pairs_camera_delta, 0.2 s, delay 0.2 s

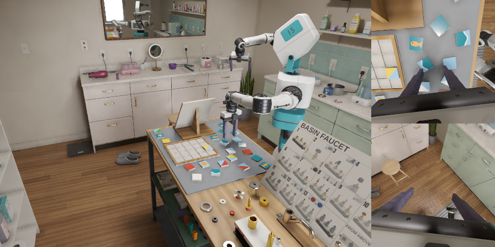R 430 -421 1994, 18 57 80, 93 18 -33, 128. L 278 75 1605, 0 91 41, 88 -19 43, 64. Base. Camera 850, 1 -89 -45

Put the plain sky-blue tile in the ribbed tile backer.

R: position x=+0 y=+0 z=+0 | L: position x=+53 y=-2 z=+33 rotation rx=+2.3 ry=-1.6 rz=-0.3 | base forward=+0 left=+0 turn_left=+0.0
